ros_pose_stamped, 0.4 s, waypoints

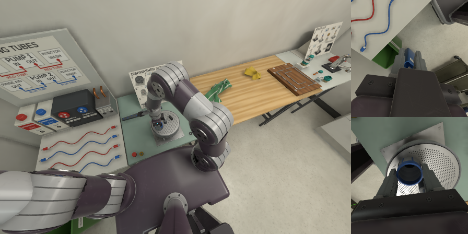R 371 -39 989, 0 1 -100, 98 -18 0, 54. L 202 487 1087, 0 -1 -100, -79 -61 1, 23. Base. Camera 4 -22 1687, 47 -18 -86, -36 -93 0
right_pose: {position: {x: 0.3710, y: -0.0392, z: 0.9892}, orientation: {x: -0.769, y: -0.639, z: -0.004, w: 0.003}}
right_gripper: {position: 0.0543}
left_pose: {position: {x: 0.2016, y: 0.4865, z: 1.0867}, orientation: {x: 0.898, y: -0.439, z: 0.003, w: 0.005}}
left_gripper: {position: 0.0235}
base: {forward: 0.0000, left: 0.0000, turn_left: 0.000}

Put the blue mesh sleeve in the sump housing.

right_pose: {position: {x: 0.3714, y: -0.0392, z: 0.9785}, orientation: {x: -0.769, y: -0.639, z: -0.005, w: 0.002}}
right_gripper: {position: 0.0442}
base: {forward: 0.0000, left: 0.0001, turn_left: 0.000}
